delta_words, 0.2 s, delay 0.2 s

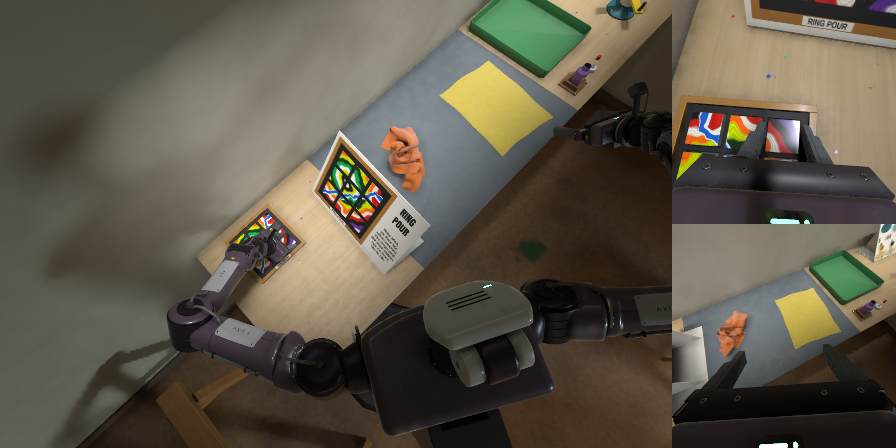R 589 809 536, -23 73 64, 94 -2 35, 110. L -236 1220 347, 34 85 39, 71 4 -71, 51. Base. Camera 1251, -5 95 32, 100 5 0

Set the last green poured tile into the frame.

R right 0 tipaway 0 L left 12 up 38 near 12 tipaway 0 open 40 B500500500
